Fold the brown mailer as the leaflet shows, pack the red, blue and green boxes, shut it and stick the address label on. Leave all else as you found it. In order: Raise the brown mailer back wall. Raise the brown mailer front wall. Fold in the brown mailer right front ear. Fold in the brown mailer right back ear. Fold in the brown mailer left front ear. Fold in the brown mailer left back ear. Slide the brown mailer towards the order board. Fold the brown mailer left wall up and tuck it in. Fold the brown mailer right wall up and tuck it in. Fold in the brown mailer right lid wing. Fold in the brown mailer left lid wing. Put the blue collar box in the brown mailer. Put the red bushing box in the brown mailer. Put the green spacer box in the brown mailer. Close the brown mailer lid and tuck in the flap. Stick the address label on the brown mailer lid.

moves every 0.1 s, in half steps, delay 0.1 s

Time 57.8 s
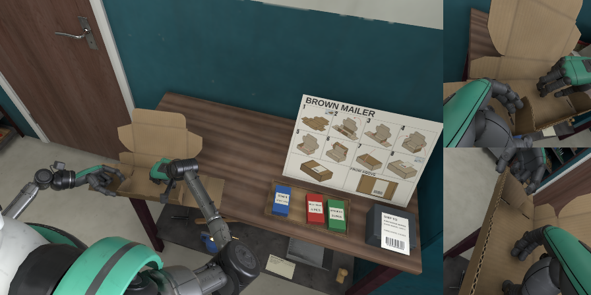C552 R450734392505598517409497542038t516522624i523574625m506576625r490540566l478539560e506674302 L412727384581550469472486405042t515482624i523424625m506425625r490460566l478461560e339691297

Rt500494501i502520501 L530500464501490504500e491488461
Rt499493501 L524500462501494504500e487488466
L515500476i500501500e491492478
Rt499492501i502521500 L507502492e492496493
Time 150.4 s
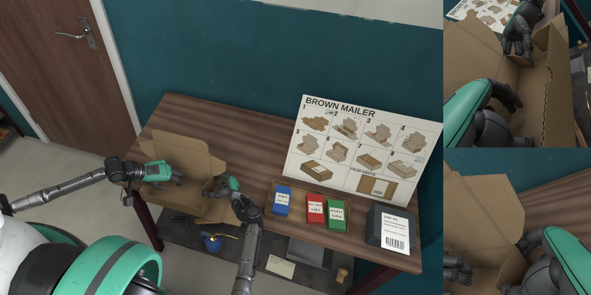C552 R489729387415543530533500595044t515518625i523577626m506577626r490540566l479539560e503685273 L454732390516597521404520479043t517482624i523424625m507424626r490460566l479461559e348687339

Rm500496499 L498532499500528519500
L496532499500528519500
L494534498498528518500t495507501
Rt501501499 L494532498497524514500
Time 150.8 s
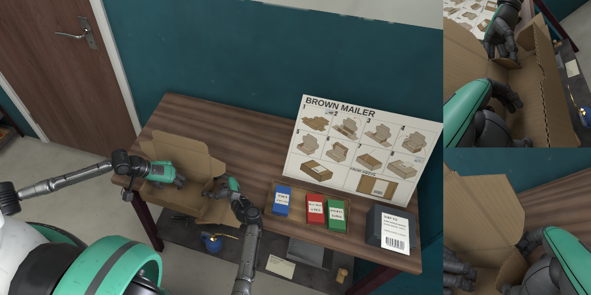C552 R489729387415543530533500594042t515518625i524575625m506575625r490540566l479539560e503685272 L455733389506598519400506496046t513485624i523424625m507424626r490460566l479461559e351683346

L493530502t499504501
Rm500498500 Lt500502501
Ri500499500m500499500 Lt500501500i502500501
Lt501500500
R498500512t500500501 Lt501499500i502500501
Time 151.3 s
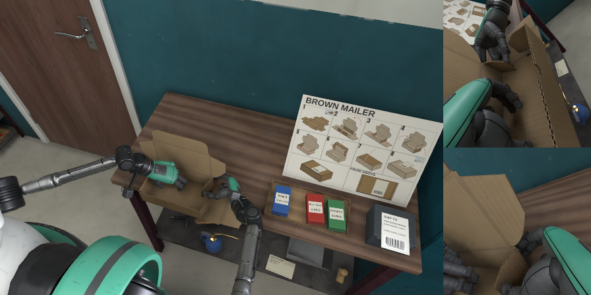C552 R489729387415543529533500595041t515518624i524575625m506575625r490540566l479539560e503685272 L456733389503598518400502504047t513487625i523424625m507424626r490460566l479461559e354681350

R496498528i500499500 Lt501498500
R496498541i500501500m500501500 Lt501497500
R496500541 Lt501496500i502499500
R497500537498500499500 Lt501495500
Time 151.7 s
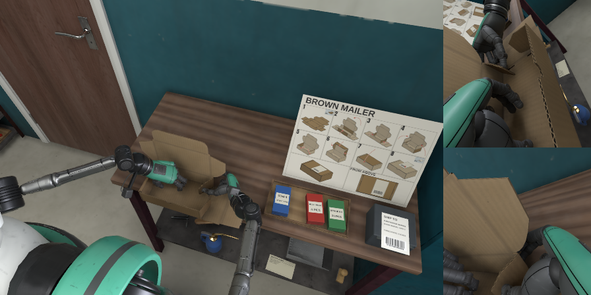C552 R488729391415543529532500595042t515517625i524574625m506574625r490540566l479539560e502685277 L455733389504598518400503504047t514487625i523424626m507424626r490460566l479461559e353681350

R496500535t501502500m500501500
R499500527 Lt502495500
R498502516t501503499 Lt502494500i501501501
R503502492 Lt502493500
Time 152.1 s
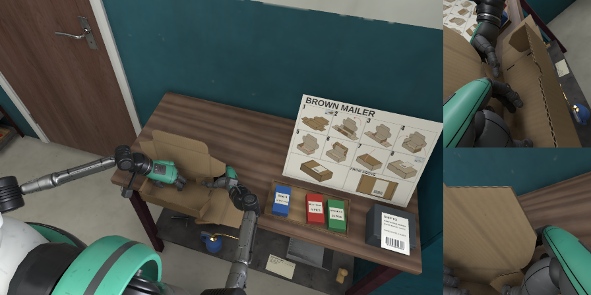C552 R487728397415544529532500595044t515517625i524575625m506576625r490540566l479539560e502684283 L455733389503598518400503504047t514486624i524423625m507424626r490460566l479461559e353681350

R510500467
R519500452t501503500 Lt502492500
R528500453500498500500 Lt502491500i501502500
R537500462498496499500t500500501 Lt502491499
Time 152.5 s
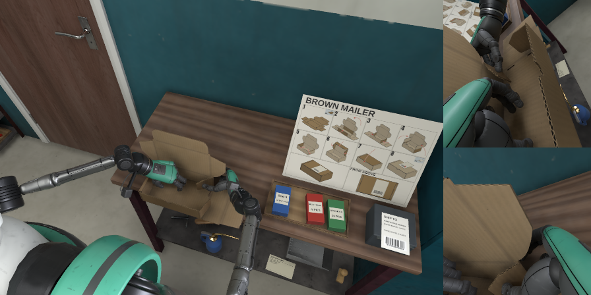C552 R489728392415544529532500595042t515519624i524575625m506576625r490540566l479539560e503685277 L455733389504598518400503504046t514485625i524423626m507424626r490460566l479461559e353681350

R546500472497492497500 Lt502490499
R548500466496486494500t499498500e534478493 Lt503490499i501503500
R542504447490478492500 Lt503490499
R521506429485476495500 Li501503500
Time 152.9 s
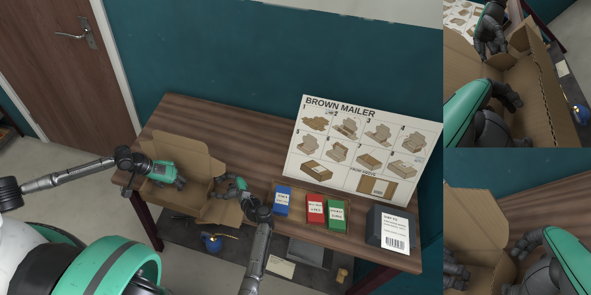C552 R497728384415546524527501596042t515518625i524575625m506576625r490540566l479539560e507682273 L455733389504598518400503504044t514483624i524423626m507424626r490460566l479461559e353681350

R492502421485478499500 Li501503500
R469500421487482502500 Li501503500
R461498426487486502500
R457500448489494502500 Lt502497500
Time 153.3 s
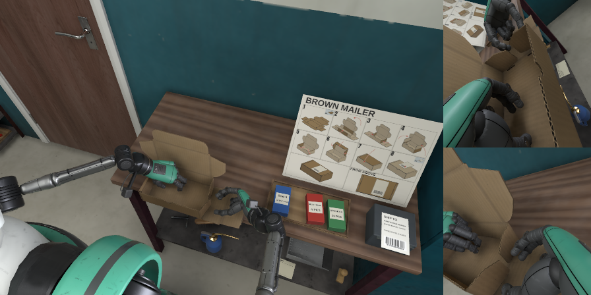C552 R496728367413550507513509599043t515518624i524575625m506576625r490540566l479539560e513677264 L455733389504598518400504504039t515479624i524424625m507424626r490460566l479461559e353681350

R453502483495508502500 Lt502498501
R449502507499518502500 Lt502499501i500503500
R445500510500522500500 Lt502500501
R449496501498518499500i500501500 Lt502501501
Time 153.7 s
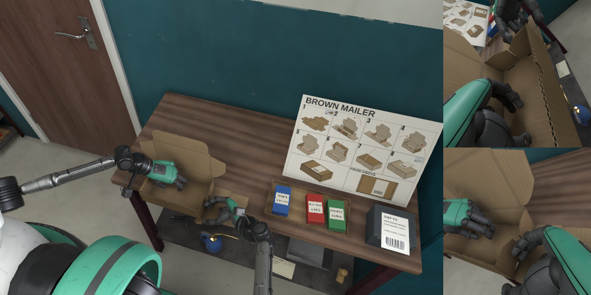C552 R487728361413549507516514598043t515518624i524575625m506576625r490540566l479539560e513676256 L455733389504598518400504504038t515478624i524424625m507424626r490460566l479461559e353681350

R457496489499514497500 Lt502502501
R464496483499510496500e508482471 Lt502503501
R465496479e511480474 Lt502504501
R474496484499502497500e508484484 Lt502504501
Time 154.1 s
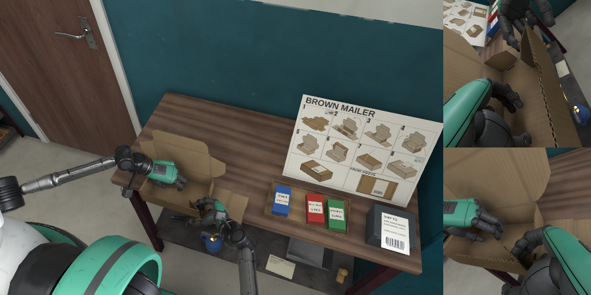C552 R478727360416551516527514595044t515518624i523577625m506576625r490540566l479539560e512674249 L456733389504598518400503504038t515478624i524424625m507424626r490460566l479461559e354681350

R486498493i500499501e503492491 Lt502505501
R502504505 Lt502506501
R519514519i500498500m500497500
R535514525501498498500 Lt503506501
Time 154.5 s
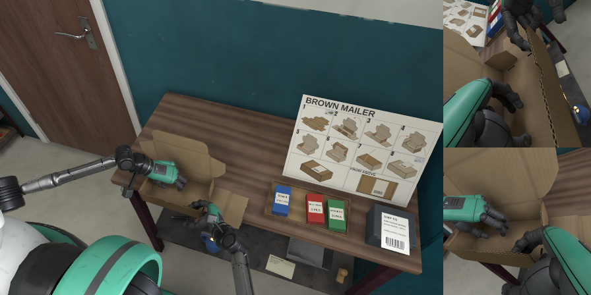C552 R475727358416552517528514595045t515518624i524577626m506578625r490540566l479539560e514672247 L456733389504598518400503504039t515479624i524425625m507424626r490460566l479461559e354681350

R550506520503492492500 Lt503507501
R561496509507488486500 Lt503508501
R566488500509484482500m500501500 Li501501501
R556490486512480479500 Lt503509501
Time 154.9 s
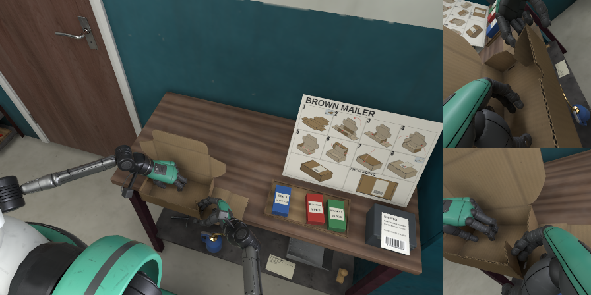C552 R484728361418556515524510596043t515518624i524576626m506575625r490540566l479539560e514673251 L456733389504598518400503504039t515479624i524425625m507424626r490460566l479461559e354681350

R537500473517478476500 Lt503509501
R522510463519478477500 Lt503509501i500499501
R516512461521478478500 Lt503509501i500498500
R517512464521478476500 Lt503510501
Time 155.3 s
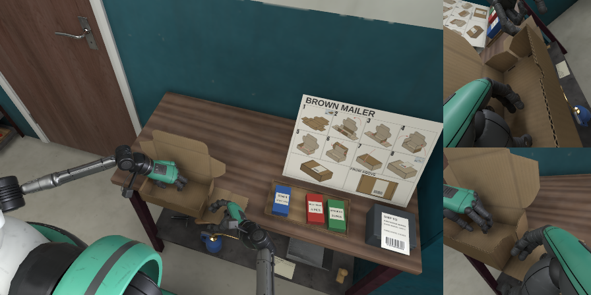C552 R492728355426567510511497599043t515518624i524576626m506576625r490540566l479539560e515671248 L456733389505598518400504505040t515480624i524427626m507424626r490460566l479461559e354681350

R517512464523478476500
R518510466521478478500 Lt503511501i501498500
R518510466521478478500
R520510469521478476500 Lt503512501i501497501
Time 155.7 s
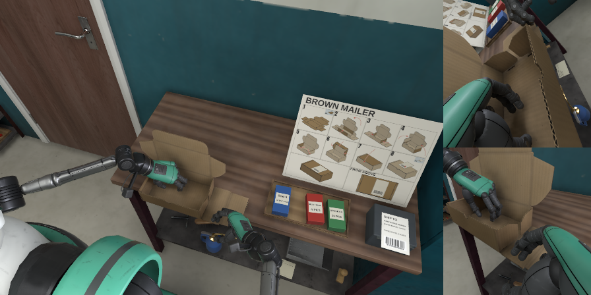C552 R496730347437577511494481598043t515518624i524576626m506576625r490540566l479539560e512671243 L456733389504598518400503505039t515480624i524426625m507424626r490460566l479461559e354681350

R520510469521478476500
R522508469521480478500 Lt503513501
R521506471521478478500 Lt503513501i501496501
R521506471521478478500 Lt503514501
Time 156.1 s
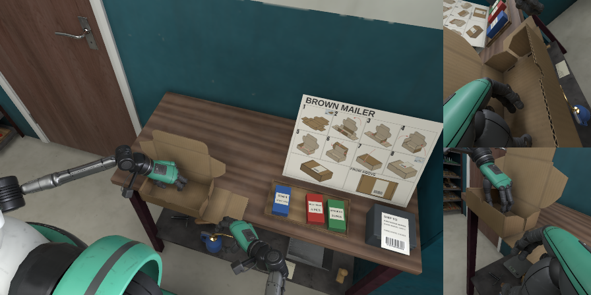C552 R501732341449584515476468592043t515518624i524576626m506576625r490540566l479539560e509671239 L456733389504598518400504505040t515480624i524426625m507424626r490460566l479461559e354681350

R522506474521478476500 Li501495500
R518504481518484481500 Lt503515501
R510502491
R503500499501496498500 L487530500i501495501
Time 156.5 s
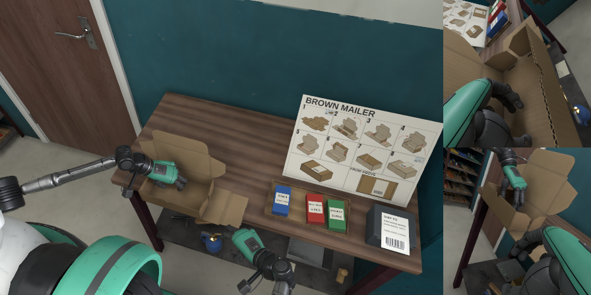C552 R506733335460589522458461582043t515518624i524576626m506576625r490540566l479539560e507671236 L456733389504598518400503505040t515480624i524425625m507424626r490460566l479461559e354681350

R499500504 Lt504516501
hold
R499524504504504499500t500499500i500502500m500501500e490510503 Lt503516501i501494501
R498566506516508497500e464536511
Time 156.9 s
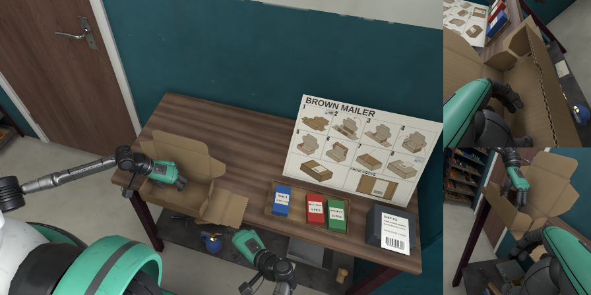C552 R506733335461589521456461581043t515518624i524576626m506576625r490540566l479539560e507671236 L456733389504598518400503504043t515483624i524425625m507424626r490460566l479461559e354681350

R495600507522512497500i500501500 Lt503512501
R495612509525514496500 Lt503509500
R500596519521512495500 Lt503506500
R505572538517508495500 Lt502502500
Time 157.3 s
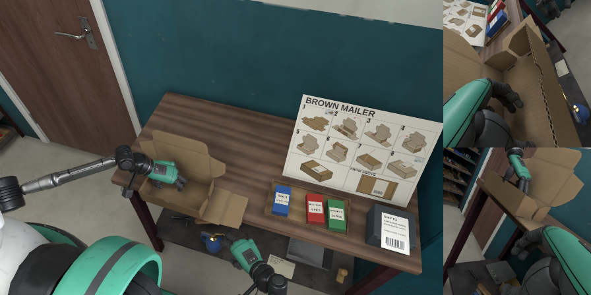C552 R505750336464586536461451578045t515517624i524577626m506577625r490540566l479539560e498680241 L456733389503598518400502504051t516491625i524424626m507424626r490460566l479461559e354681350

R514530550510504497500 Lt502499500
R518486545503502497500 Lt501497500i500497500
R518452532 Lt501495500
R510432519501498498500 Lt501493500i500498500
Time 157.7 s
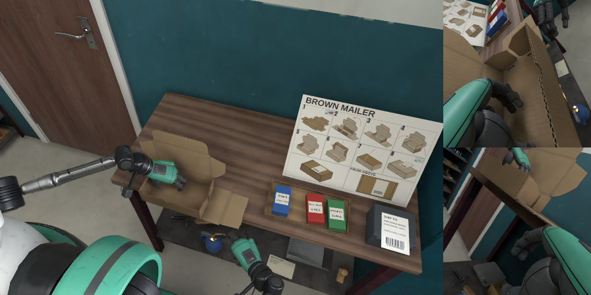C552 R507757344468583545463445575045t515517624i524577626m506577625r490540566l479539560e494686251 L455733389503598518400503504053t516492625i524423625m507424626r490460566l479461559e353681350

R503426514505492498500e523478472 Lt501491500
R496428516508486494500e526478482 Lt501490500i501500501
R494434523510478495500 Lt501489500
R496442528510472501500m500501500 Lt501487500i501501501
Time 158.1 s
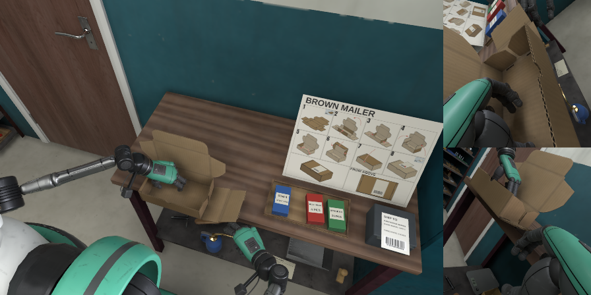C552 R508743347468583546458444571045t515517624i524577626m506577625r490540566l479539560e499682246 L455733389503598518400502504053t515491625i523421625m507424626r490460566l479461559e353681350

R499452532509466505500 Lt501485499i501502500
R503462533506464506500 Lt501484499
R503466533506462506500 Lt501483498i501503500
R503468533506464506500 Lt501482498i501504500
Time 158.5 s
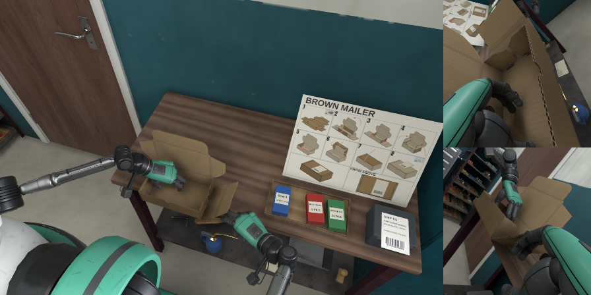C552 R507732352457579543444439556045t515517624i524577626m506577625r490540566l479539560e505681254 L455733389503598518400503504052t515490625i524421625m507424626r490460566l479461559e353681350

R496464535506464508500m500502500 Lt502484498i501505500
R481462540504466508500
R470460547504468508500
R465460549503470510500 Lt502495500i500504501
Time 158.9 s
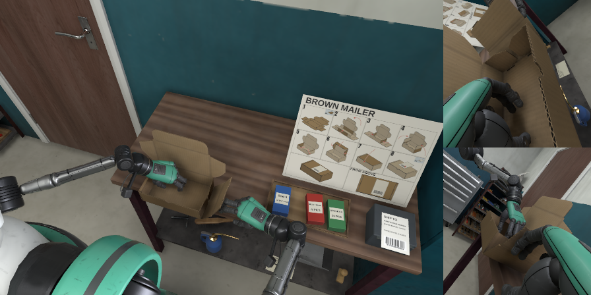C552 R505725359443575534435434538046t515517624i524577626m506578625r490540566l479539560e510680270 L455733389505598518400504504038t514477623i524423625m507424626r490460566l479461559e353681349

R461464550502474507500 Lt502497500
R452476544499480502500 Lt502499501
R448490539496488492500 Lt502501501
R446502532496498482500e496504499 Lt502503501
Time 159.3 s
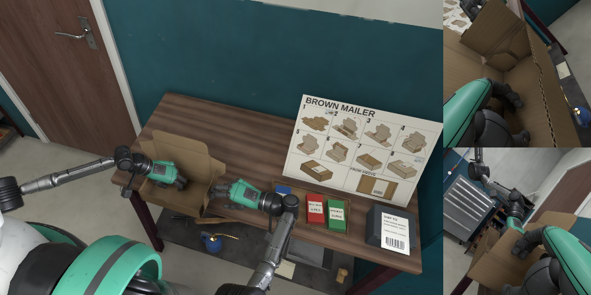C552 R497717367435572524432431525046t515517624i524577626m506578625r490540566l479539560e510679284 L456733389506598518400505505035t515474623i524424626m507424626r490460566l479461559e353681349

R454514526497504471500e502502482 Lt502505501
R468524518498506465500m499500500 Lt502506501
R485528514498506465500i500502500m500499500 Lt502507501i501503500
R500526506499506468500i500502500 Lt502509501
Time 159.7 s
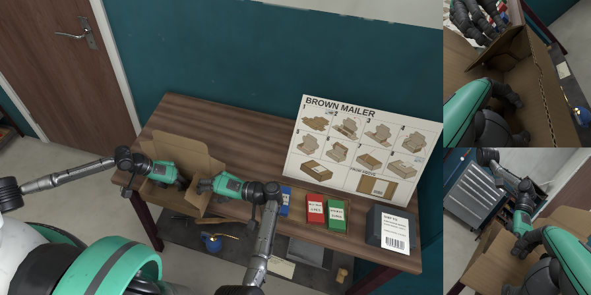C552 R488719372448583522421444526045t515517624i524576625m506578625r490540566l479539560e510679282 L456733389505598518400505505035t515475624i524425626m507424626r490460566l479461559e353681349

R512522502501506475500 Lt503510501
R520516497501504485500 Lt502511502
R514512497501502490500i499499500 Lt502512502i500501500
R504512499501502485500m500496500 Lt502513502
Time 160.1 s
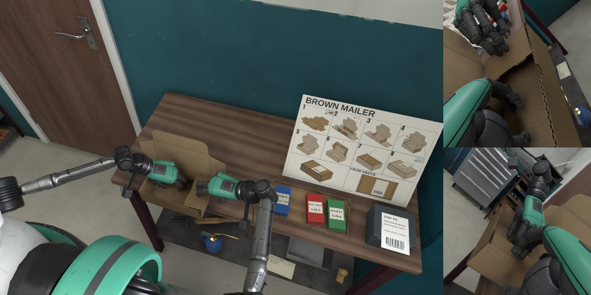C552 R490723372464590523414458529048t515517624i524580625m507580626r490540566l479539560e512678279 L456733389506598518400505504036t515476623i524425626m507424626r490460566l479461559e353681349

R497514501499504485500i499495500m500494499 Lt502515501i500501499
Ri499494500m500493499 Lt503516501
Rm500493499 Lt503517501
R503508503499500497500i500494500m500493499 Lt503518501i501500500
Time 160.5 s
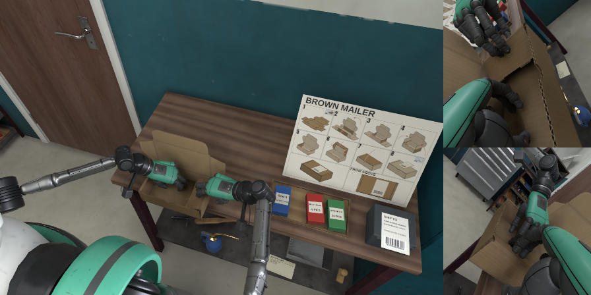C552 R490724372471593524412464530048t515517624i523580625m506580625r490540566l479539560e512678276 L456733389505598518400504505036t515476623i524425625m507424626r490460566l479461559e354681349

Lt503519502
R504508501i500494500m499493499 Li501500501
Lt503517502
Ri499494499 Lt503516501
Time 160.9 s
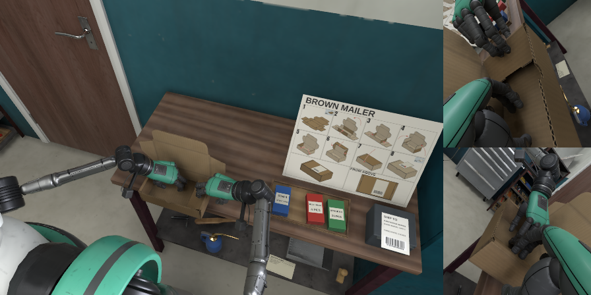C552 R489724372472593524411465530047t515517624i524579626m506578625r490540566l479539560e512678276 L456733389504598518400503504041t515481624i524425625m507424626r490460566l479461559e354681350

Rm500494499
Lt503512500
Lt503509500
hold
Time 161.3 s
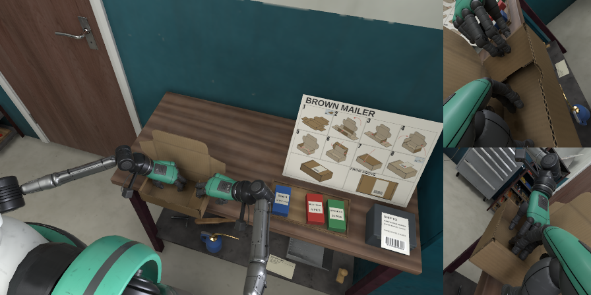C552 R489724372472593524411465530046t515517624i523578625m506577625r490540566l479539560e512678276 L456733389504598518400503504049t516488624i524424625m507424626r490460566l479461559e354681350

R504508501499500496500t500503500i500498500m500497499 Lt502504501
R501510503503502486500t500505500i501500500m500499500 Lt502501501i500501500
R497514503506504477500 Lt501498501
R494514504508504471500t500504500m501500500 Lt501496500
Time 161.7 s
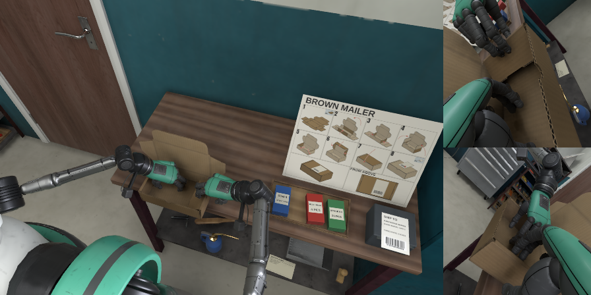C552 R489724372475593526410468530044t515519624i524578625m506577625r490540566l479539560e512678276 L456733389503598518400503504052t516492625i524424625m507424626r490460566l479461559e354681350

R492514506509504469500t500504500i499500500 Lt501494500
R494514506509504469500 Lt501492500
R494516506510504472500t500503500 Lt501491500
R497514508508502477500t500503500i501500500m499500500 Lt501490500
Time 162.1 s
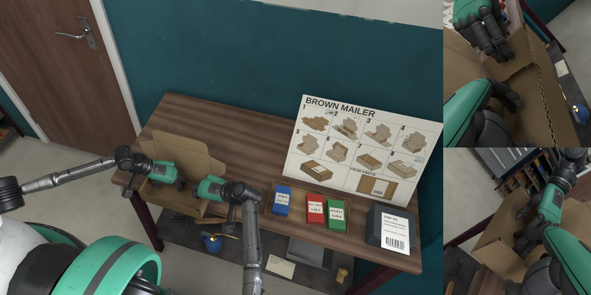C552 R488726373495595532406484531040t515524624i523580625m507578625r490540566l479539560e513677271 L455733389503598518400503504052t516491625i524423625m507424626r490460566l479461559e354681350

R497514508505502485500t500503500 Lt501488500
R499512510502500488500t500503500 Lt501487500i500504501
R497512509501500490500t500503500 Lt500486499i500504500
R499510510503500491500t500503500i500499500 Lt500485499i500505500
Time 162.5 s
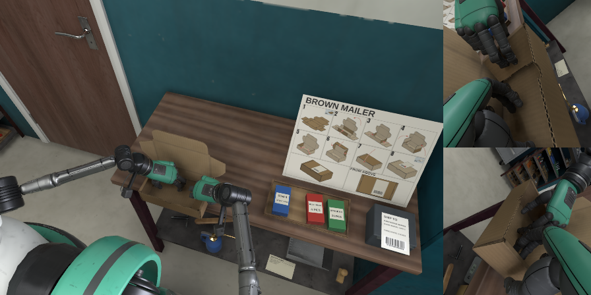C552 R487728374507593537405495532037t515527624i524581625m506578625r490540566l479539560e513677270 L455733389503598518400502504051t516490625i524422626m507424626r490460566l479461559e354681350

R499512508503500492500t500503500 Lt501485499
R500510506502500494500t500503500 Lt501486499i501505500
R501510504i499499500 Li501506500
R503510503t500502500
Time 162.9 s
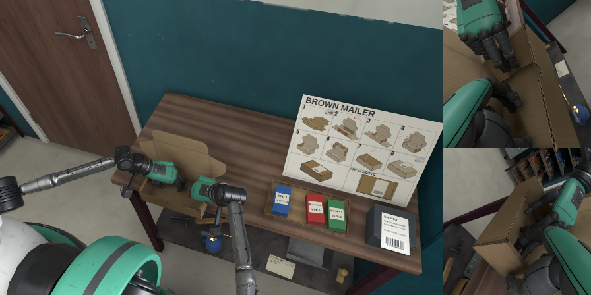C552 R486729376512591539405499532034t515531624i524581625m506578625r490540566l479539560e513678270 L455733389504598518400503504043t514481624i524423626m507424626r490460566l479461559e353681350

R503510503t500502500 Lt502493499
R503508503t500503500
R503508503i500500501 Lt502497499i500506499
R504508501t500501500 Lt502499500
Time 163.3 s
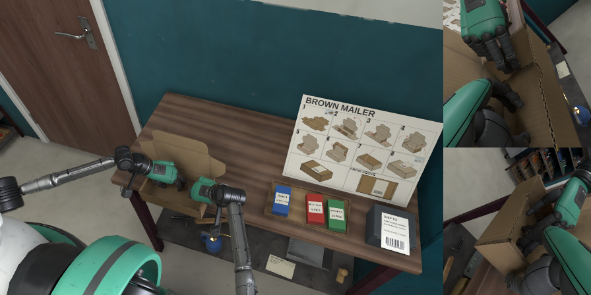C552 R487730376512591539405499532031t515533624i523581625m506578625r490540566l479539560e512678270 L456733389505598518400504504037t514476624i524424626m507424626r490460566l479461559e353681349

R502508501t501510497i500493500m500494499r500500498l500500498 Lt502501500
R504508501t502522491i499485498m500488497r500500497 Lt502502501
R504506501498500499500t504529485i499482497m500484495l501500497 Lt502504501
R504502501t504526487i499487498m500488496r500500497 Lt502505501
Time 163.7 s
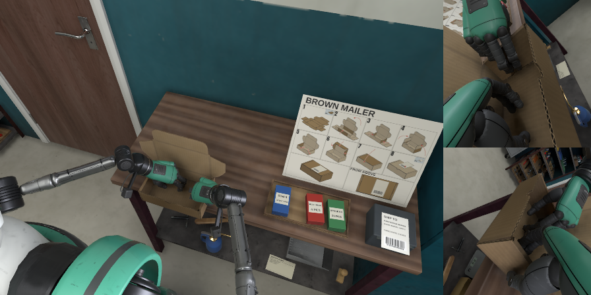C552 R487731375513591539405500532022t515538623i523577625m506574624r490540564l478539558e512678270 L456733389505598518400504504036t515476623i524424625m507424626r490460566l479461559e353681349

Rt504527487i499487497m500487496r500500497l501501497 Lt503506501
R504502501 Lt503507502
Rt503522490i499489498m500488497r500500497l500500498 Lt503508502
R502504501t502517493i500492499m500491498l500500498 Lt503509502i500504501
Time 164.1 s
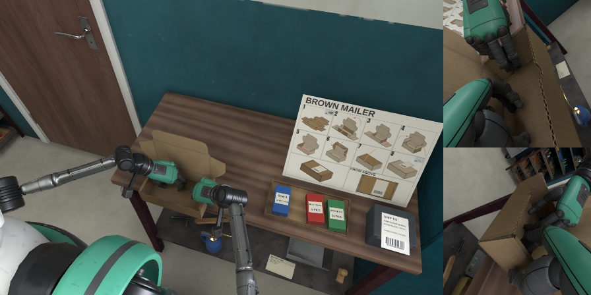C552 R488731375512591539405499532017t515541622i523574625m506572624r491540561l479540555e513678270 L456733389505598518400504504037t515476623i524425625m507424626r490460566l479461559e353681349

Rt503520491i500490498m499489497r499501497l500500498 Lt503510502
Rt503523489i499488498m499488496l500501498 Lt503511502i500503501
Rt504525488m499487496r500501498l500501498 Lt503511501i500502500
Rt504525487i499487497m500486495r500501498 Lt503512501i500501500
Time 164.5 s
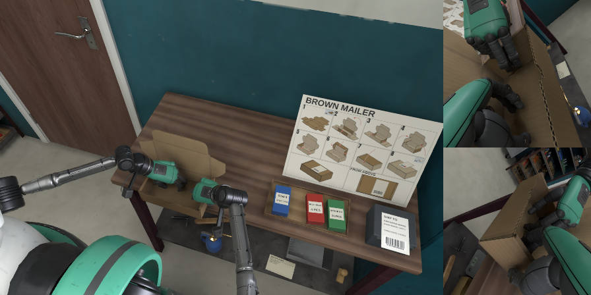C552 R488731375512591539405499532016t515542622i523574625m506571624r490541558l479540553e513678270 L456733389505598518400504505037t515477624i524426626m507424626r490460566l479461559e354681349

Rt504526487i499487497m500486496r500501498l500501499 Lt503513501
Lt503514501i500500499
Lt504515501
Lt504516501
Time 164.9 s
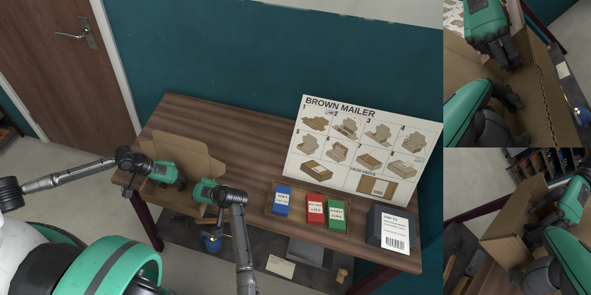C552 R488731375513591539405500532013t515542622i523571625m506569624r490543556l478542551e513678270 L456733389505598518400504505037t515477624i524426625m507424626r490460566l479461559e354681349

Lt504517501i500500501
Rt503524488i499490498m500489496r500500499 Lt504517501i500499501
R501506503488502504500t503519492i499493499m500492498 Lt504517501
R502508505476502508500t502515494i500495499m500493498 Lt504515501
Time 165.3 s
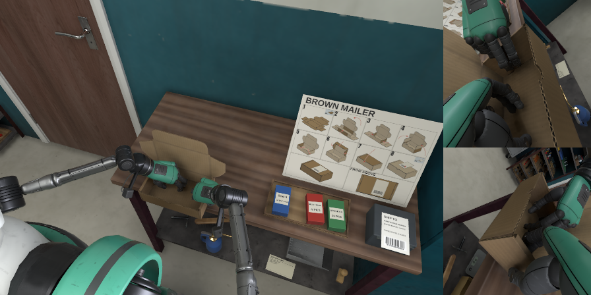C552 R488731375513591538405500532013t515542622i523571625m506569624r490543556l478542551e513678270 L456733389504598518400504505040t515481624i524426625m507424626r490460566l479461559e354681350

R502510505478500507500t502513495i500496499m500494498 Li500499500
Rt502512495i500497499m500495498 Li500499500
Rt502511496i500498500m500496499 Lt503511501
Ri500499500 Lt503508501
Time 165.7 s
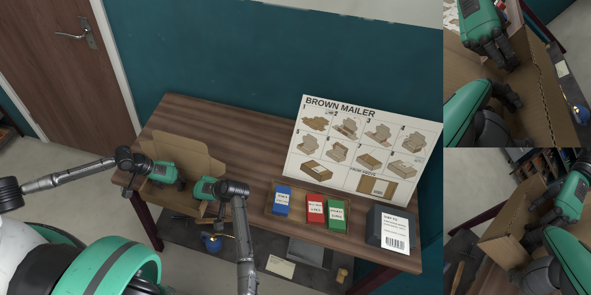C552 R488731375510595529405500532014t515541623i523571625m506569624r490543555l478542551e513677275 L456733389504598518400503504047t516486624i523424625m507424626r490460566l479461559e354681350

Rt502512495i500498499r500500501 Lt502506501
R502510501504502499500t504522490i499492498m499491497 Lt502503501i501500501
R500506500512502496500t504527486i499490497m499489496 Lt502500501
R500504500511500498500t504527486i499489497m500487495 Lt501497500
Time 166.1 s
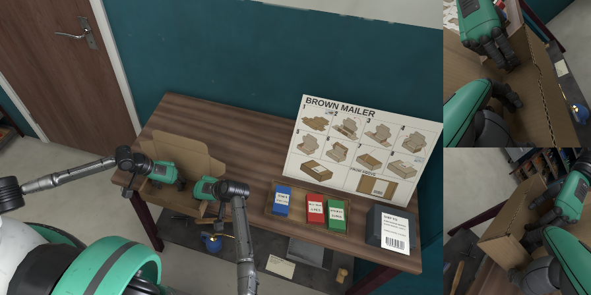C552 R488731375510595530405500532014t515542623i523571624m506569624r490544555l478542551e513677274 L455733389503598518400502504053t516492625i523424625m507424626r490460566l479461559e354681350

Lt501495500i501500500
R499504502500500500500m500487496 Lt501493500
Ri499490498 Lt500491500
Lt500490500
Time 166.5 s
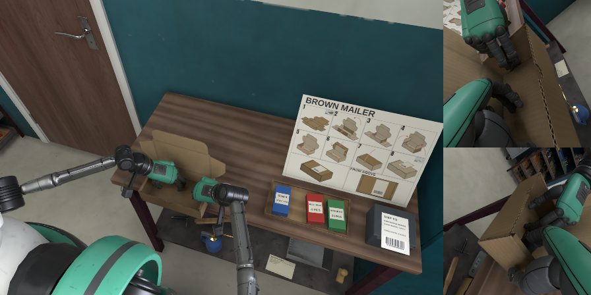C552 R488731375512593535405500532012t515542623i523570624m507568624r490544556l478542551e513678272 L455733389503598518400502504052t516491625i524423626m507424626r490460566l479461559e354681350

Lt500488499
Lt499486499i501502500
Rt504524488i499491498m499489496 Lt499485499
R501506504492500504500t503519491i499494499m499492497 Lt499484499i501504500
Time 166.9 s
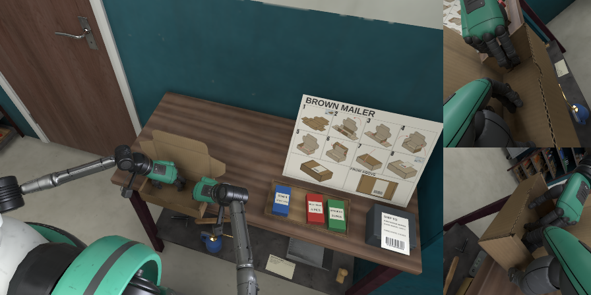C552 R488731375512593535405500532011t515542623i523569624m506568624r490544556l478542551e513678272 L455733389503598518400502504052t516490625i524422625m507424626r490460566l479461559e353681350

R501510504483500507500t502516493i500496499m500493497 Lt499483499
R501510504485500505500t502514495i500498500m500495498 Lt500484498
R501512504490500503500t502513495m500496499 Lt501486498i500505500
Rt502512496i500499500
